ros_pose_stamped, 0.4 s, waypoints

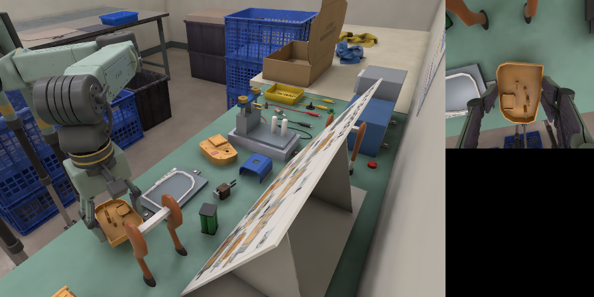R 746 -90 55, 0 0 -100, -31 -95 0, 68. Base. Camera 1103 -290 461, -41 70 -58, 87 49 -3
pose: {position: {x: 0.7457, y: -0.0898, z: 0.0546}, orientation: {x: -0.987, y: 0.159, z: 0.002, w: 0.002}}
gripper: {position: 0.0678}
base: {forward: 0.0000, left: 0.0000, turn_left: 0.000}

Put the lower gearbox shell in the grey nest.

pose: {position: {x: 0.7500, y: -0.0425, z: 0.0674}, orientation: {x: -0.925, y: 0.379, z: 0.000, w: 0.000}}
gripper: {position: 0.0670}
